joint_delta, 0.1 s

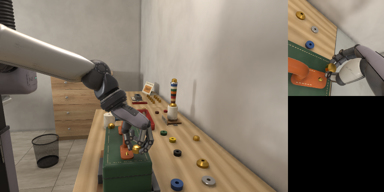R joints 146 74 17 104 65 47 -118, 504 -387 951, 0 0 -100, 91 -40 0, 16, tips 13 24 104, 20 53 105, 5 53 105, -9 34 50. Torso joints 793. Base. Camera 451 -782 1168, 17 96 -21, 99 -17 2

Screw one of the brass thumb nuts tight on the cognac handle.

R569568475556461563490485t501517495i498492497m500492496r500501499 T499 B500500500
